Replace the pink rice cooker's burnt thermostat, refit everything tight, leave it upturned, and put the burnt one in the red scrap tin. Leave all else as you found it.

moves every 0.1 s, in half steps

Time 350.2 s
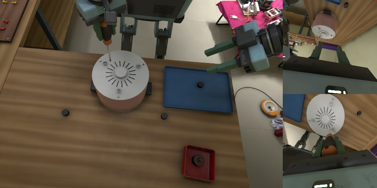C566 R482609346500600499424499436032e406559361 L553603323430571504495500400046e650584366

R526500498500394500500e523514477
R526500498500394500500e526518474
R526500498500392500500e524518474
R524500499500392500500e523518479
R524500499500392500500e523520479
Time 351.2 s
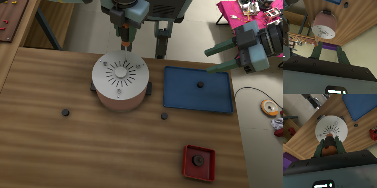C566 R496609345500600499592499462032e420570348 L553603323430571504495500400046e650584366

R526500498500392500500e527492490
R524500499498392500500e524490493
R526500498498392500500e525504488
R526500498500392500500e531518484
R526498498500394500500e527500490
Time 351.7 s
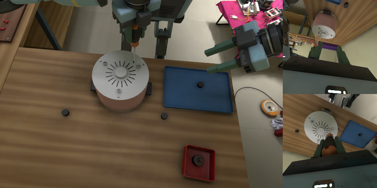C566 R504609345500600499580500560032e428571345 L553603323430571504495500400046e650584366

R522502499500402500500e520486497
R520500499498414500500
R514506499500440500500
R508512500500468500500
R502510500500486500500
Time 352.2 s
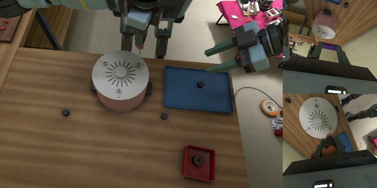C566 R508611344500600499534501594032e432571343 L553603323430571504495500400046e650584366

hold
hold
R500504500
R502510500
R502514500
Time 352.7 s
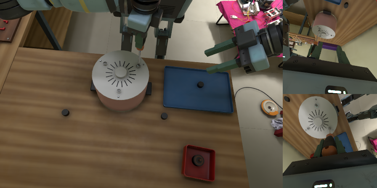C566 R508612344500600499534501594032e432572343 L553603323429571504495500400046e650584366

R500514500500504500500
R500508500500530500500
R500506498500558500500
R500506498500584500500e494482504
R498506498500602500500
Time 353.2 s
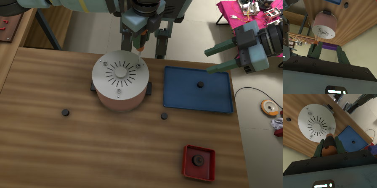C566 R508613344500600499575501567032e432571343 L553603323430571504495500400046e650584366

R498506498500610500500
R498506500500610500500
R498506500500610500500e492480506
R496506500500610500500
R498506500500610500500
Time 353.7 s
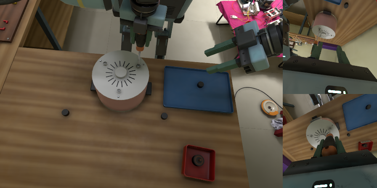C566 R507613344500600499595500470032e431565345 L553603323429571504495500400046e650585366

R498506502500612500500e496476508
R498506502500612500500
R498506502500610500500e496476508
R498506502500610500500
R500506502500610500500e497474510
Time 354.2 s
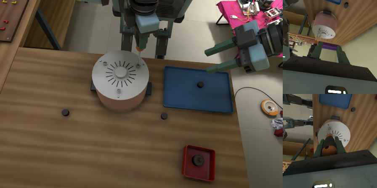C566 R507613345500600499522499402032e430559347 L553603323429571504495500400046e650584366

R500506502500612500500
R500506502500612500500e503470512
R500506502500610500500
R502506502500610500500
R502506502500610500500e507468514
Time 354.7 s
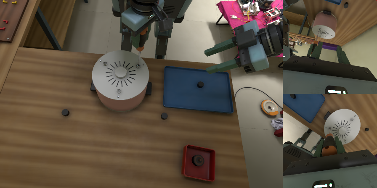C566 R507613345500600499426499432032e431551351 L552603323430571504495500400046e650584366

R502506500500610500500
R502506500500610500500
R502506500500610498500e509466517
R502506500500610498500
R502506500500608500500
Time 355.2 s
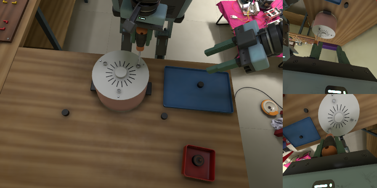C566 R507613345500600499404500529032e433541355 L552603323430571504495500400046e650584366

R502506500500594500500
R502506498500572500500
R500506498500542498500
hold
R500506500
